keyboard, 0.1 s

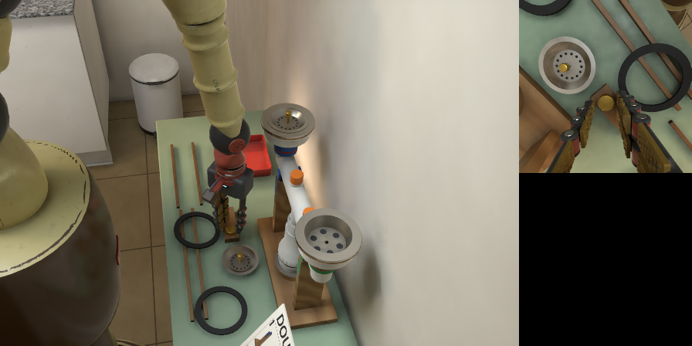R -45 958 781, -1 100 0, -89 0 46, 32. Camera 1011, 2 71 70, 100 -2 0

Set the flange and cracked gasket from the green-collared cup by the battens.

> d1 r19 s4 e1 z40
